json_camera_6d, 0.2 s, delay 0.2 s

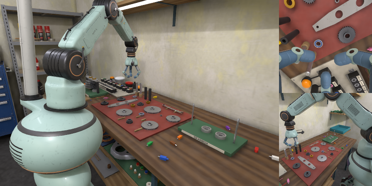R -59 -114 1240, -1 95 30, -93 -12 36, 34, tips 0 -28 135, 20 12 130, -20 12 130. Base. Camera 1246, 1 -95 -30
{"arm": {"position": [-0.059, -0.114, 1.240], "rotation": [-0.375, 0.274, -0.886, -0.927, -0.119, 0.355], "gripper": 0.034, "thumb": [0.000, -0.028, 0.135], "index": [0.020, 0.012, 0.130], "middle": [-0.020, 0.012, 0.130]}, "base": [0.000, 0.000, 0.000]}

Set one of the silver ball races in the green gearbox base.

{"arm": {"position": [-0.037, -0.079, 1.294], "rotation": [-0.339, 0.284, -0.897, -0.941, -0.109, 0.321], "gripper": 0.047, "thumb": [0.000, -0.032, 0.133], "index": [0.028, 0.016, 0.132], "middle": [-0.028, 0.016, 0.132]}, "base": [0.000, 0.000, 0.000]}
